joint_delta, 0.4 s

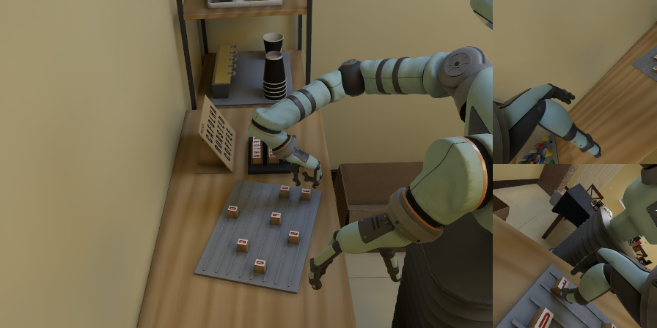R joints 57 54 -52 90 154 -135 -67, 410 -243 60, 0 0 -100, -97 26 0, 18, tips 13 18 104, 13 60 105, 6 36 62. L joints 14 111 29 122 130 -95 73, 392 325 391, 0 0 -100, -100 0 0, 81, tips 13 10 103, 18 -89 104, 3 -89 105. Torso joints 238. Base. Camera 491 738 903, 6 -78 -62, -100 -3 -6

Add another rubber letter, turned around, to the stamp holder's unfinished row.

R496498503498495502498500t500500500i500500500m500501500 B500500500
